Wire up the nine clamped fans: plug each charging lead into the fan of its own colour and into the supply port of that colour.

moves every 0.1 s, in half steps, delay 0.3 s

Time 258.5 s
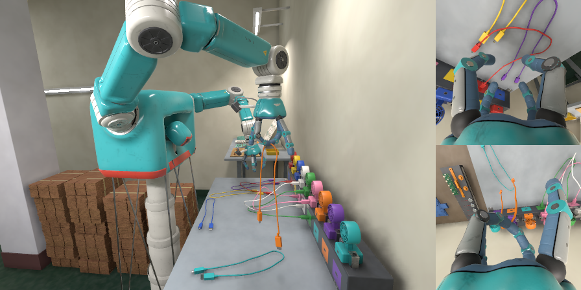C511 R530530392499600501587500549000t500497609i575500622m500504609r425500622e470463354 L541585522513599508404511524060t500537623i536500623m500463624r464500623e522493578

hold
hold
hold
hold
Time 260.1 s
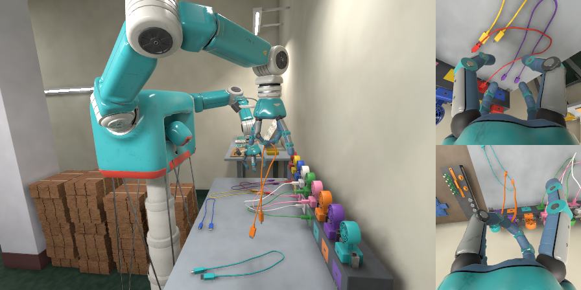C511 R530530392499600501587500549000t500497609i575500622m500504609r425500622e470463354 L541585522513599508404511524060t500537623i536500623m500463624r464500623e522493578

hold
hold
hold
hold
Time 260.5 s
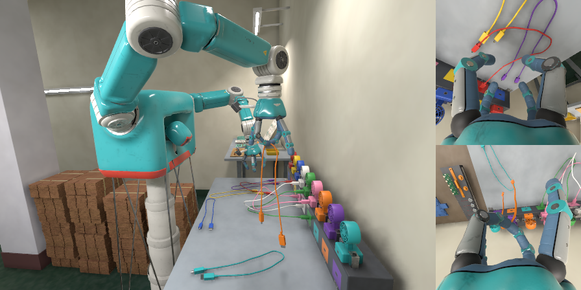C511 R530530392499600501587500549000t500497609i575500622m500504609r425500622e470463354 L541585522513599508404511524060t500537623i536500623m500463624r464500623e522493578

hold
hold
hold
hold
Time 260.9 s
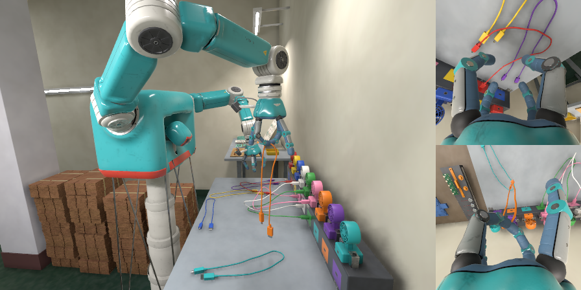C511 R530530392499600501587500549000t500497609i575500622m500504609r425500622e470463354 L541585522513599508404511524060t500537623i536500623m500463624r464500623e522493578

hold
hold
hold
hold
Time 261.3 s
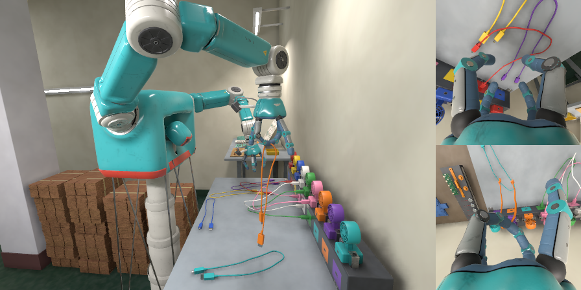C511 R530530392499600501587500549000t500497609i575500622m500504609r425500622e470463354 L541585522513599508404511524060t500537623i536500623m500463624r464500623e522493578

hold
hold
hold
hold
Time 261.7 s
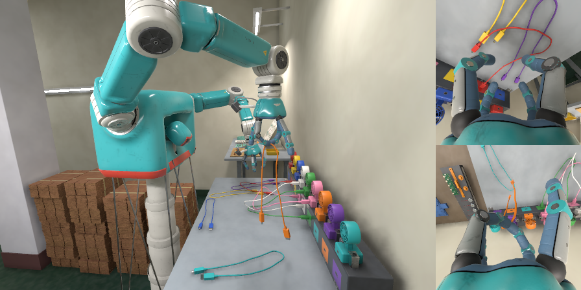C511 R530530392499600501587500549000t500497609i575500622m500504609r425500622e470463354 L541585522513599508404511524060t500537623i536500623m500463624r464500623e522493578

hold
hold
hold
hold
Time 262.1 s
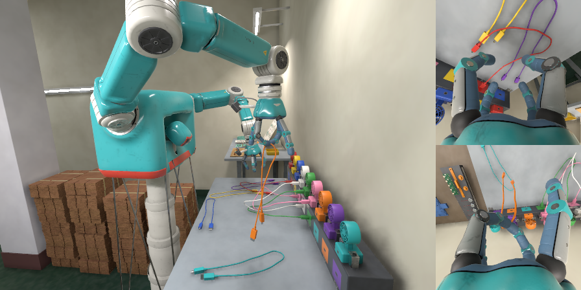C511 R530530392499600501587500549000t500497609i575500622m500504609r425500622e470463354 L541585522513599508404511524060t500537623i536500623m500463624r464500623e522493578

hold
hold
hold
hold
